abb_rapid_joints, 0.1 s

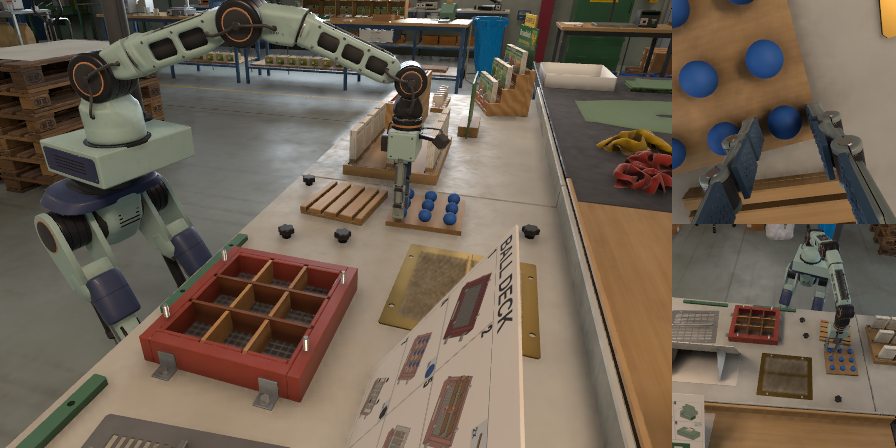R joints -19 65 9 49 -9 67 13, 653 259 43, 0 0 -100, 22 -97 0, 43. Torso joints 338. Base. Camera 1030 -649 500, -46 76 -46, 85 52 0
MoveAbsJ [-18.8,65.5,9.3,48.6,-9.1,66.6,13.4], vmax, fine, tool0;
g_MoveTo 42.8;
Set_torso [338.1];
Set_base [0.0,0.0,0.0];

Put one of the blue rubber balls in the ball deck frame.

MoveAbsJ [-18.8,65.5,9.3,48.5,-9.1,66.7,13.4], vmax, fine, tool0;
g_MoveTo 23.8;
